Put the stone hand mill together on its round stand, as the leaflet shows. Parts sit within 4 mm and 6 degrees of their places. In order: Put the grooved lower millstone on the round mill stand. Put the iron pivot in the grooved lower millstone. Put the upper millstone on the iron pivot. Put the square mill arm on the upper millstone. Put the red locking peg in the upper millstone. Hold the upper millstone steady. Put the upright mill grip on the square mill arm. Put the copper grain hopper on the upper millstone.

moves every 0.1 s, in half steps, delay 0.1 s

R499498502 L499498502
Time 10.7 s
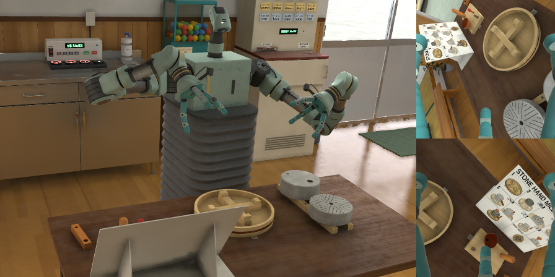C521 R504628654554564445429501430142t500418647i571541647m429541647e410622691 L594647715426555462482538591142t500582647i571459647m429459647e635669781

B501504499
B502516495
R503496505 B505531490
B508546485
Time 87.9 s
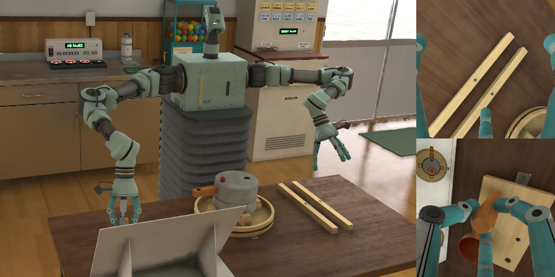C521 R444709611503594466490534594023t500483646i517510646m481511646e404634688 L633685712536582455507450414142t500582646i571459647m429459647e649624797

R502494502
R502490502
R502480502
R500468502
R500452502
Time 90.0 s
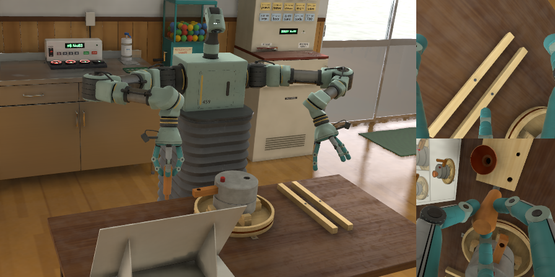C521 R479674645503595470490531595022t500483646i517510646m481511646e411617683 L633685712536582455507450414142t500582646i571459647m429459647e649624797

R593496589504500499500e579482460
R589498586
R580498580504500501500
R565498566
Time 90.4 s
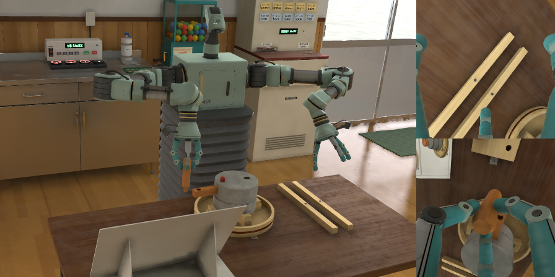C521 R494674659503596471490529595022t500483646i517510646m481511646e424615677 L633685712536582455507450414142t500582646i571459647m429459647e649624797

R546498549
R528498531i488495495m513496495
hold
R503496507502498498500
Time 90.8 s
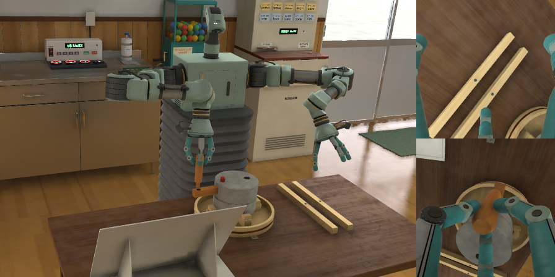C521 R502674667502596472490528595022t500483646i517510647m482511646e431614675 L633686712536582455507450414142t500582646i571459647m429459647e649624797

R500496502
hold
R500498500500500500500
hold
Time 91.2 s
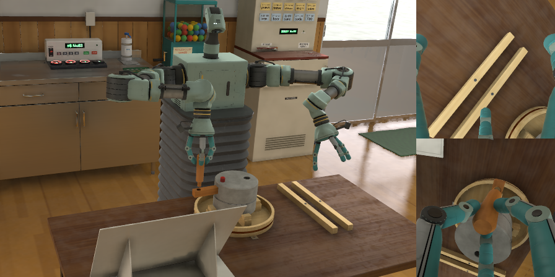C521 R502674667503596473489527596022t500484646i517510647m482512646e431614675 L633685712536582455507450414142t500582646i571459647m429459647e649624797

hold
R498500500502500500500
R497504497504500499500
R495510495506500499500
